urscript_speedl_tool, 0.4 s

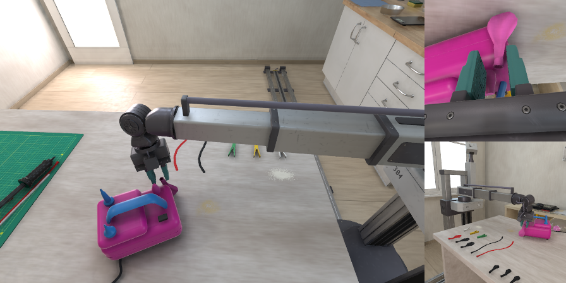R -168 513 381, 16 96 -23, 96 -9 28, 28. Base. Camera 617, -2 70 71, 100 2 0

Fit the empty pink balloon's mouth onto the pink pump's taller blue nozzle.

speedl(in_tool([0.003, -0.001, 0.011, 0.00, 0.00, 0.00]), a=5)
rq_move(179)
set_base([0.000, 0.000, 0.000])
